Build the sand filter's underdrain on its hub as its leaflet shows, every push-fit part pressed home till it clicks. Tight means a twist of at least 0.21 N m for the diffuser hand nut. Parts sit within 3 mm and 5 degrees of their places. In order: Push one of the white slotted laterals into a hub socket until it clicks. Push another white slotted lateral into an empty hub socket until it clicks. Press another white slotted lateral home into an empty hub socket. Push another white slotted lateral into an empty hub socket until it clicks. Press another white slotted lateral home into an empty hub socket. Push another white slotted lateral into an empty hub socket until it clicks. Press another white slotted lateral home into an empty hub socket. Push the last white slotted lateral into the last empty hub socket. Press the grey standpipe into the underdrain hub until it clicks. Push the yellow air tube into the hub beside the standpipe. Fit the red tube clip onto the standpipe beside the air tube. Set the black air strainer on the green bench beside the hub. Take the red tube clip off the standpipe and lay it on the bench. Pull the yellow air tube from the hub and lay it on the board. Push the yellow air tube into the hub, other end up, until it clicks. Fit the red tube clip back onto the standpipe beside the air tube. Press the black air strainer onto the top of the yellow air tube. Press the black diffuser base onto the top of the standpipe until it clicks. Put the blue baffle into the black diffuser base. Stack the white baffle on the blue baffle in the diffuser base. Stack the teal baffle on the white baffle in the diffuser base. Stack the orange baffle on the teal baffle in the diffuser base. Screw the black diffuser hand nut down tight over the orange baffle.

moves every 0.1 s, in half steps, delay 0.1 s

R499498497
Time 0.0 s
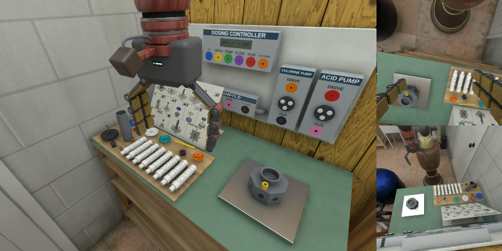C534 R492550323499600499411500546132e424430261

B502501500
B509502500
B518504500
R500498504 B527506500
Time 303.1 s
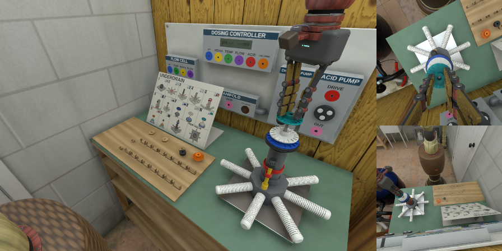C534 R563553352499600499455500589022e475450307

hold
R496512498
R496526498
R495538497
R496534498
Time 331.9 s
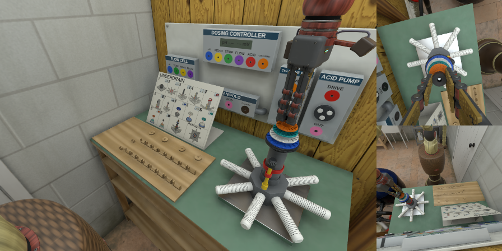C534 R563555352499600500412499453027e476451307

R497512501500622500500
R497512501500620500500
R497512501500620500500
R498512499500622500500
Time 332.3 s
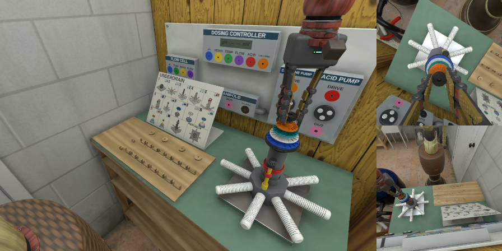C534 R563555352499600500406499534027e476451308

R498512499500622500500
R498512499500620500500
R498512499500620500500
R498512499500622500500
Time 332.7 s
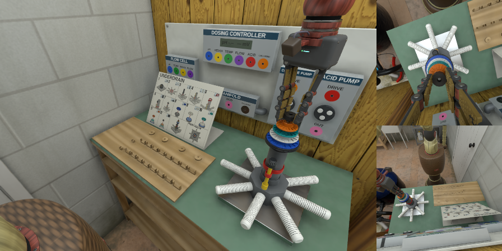C534 R563555352499600499462500593027e476451308

R498512499500622500500
R496512498500622500500
R496512498500620500500
R496512498500620500500
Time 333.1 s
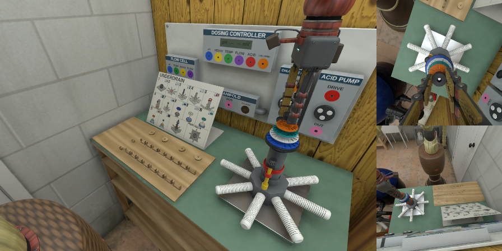C534 R563555352499600500544501590027e476451307

R496512498500622500500
R496512498500622500500
R496512498500622500500
R495512497500620500500
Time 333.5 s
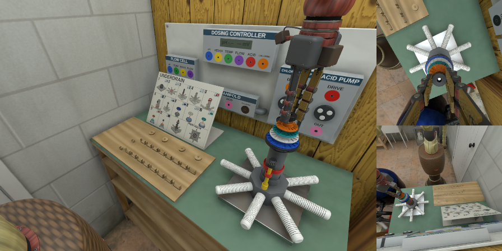C534 R563555352499600500596501528027e476451307

R495512497500620500500
R495512497499620502500
R495512497499622502500
R494512499499614502500
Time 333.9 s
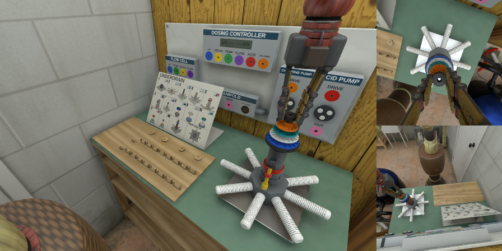C534 R563555352499600500585501448027e475450307

R496508500500576500500
R496504498
hold
hold
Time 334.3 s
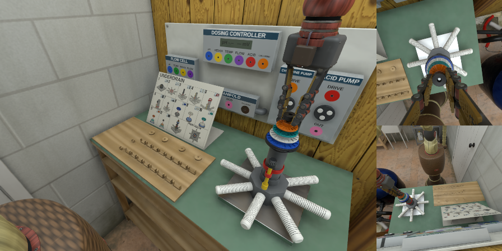C534 R563555352499600500564500423027e475450307

R496502498500500500511
hold
hold
hold
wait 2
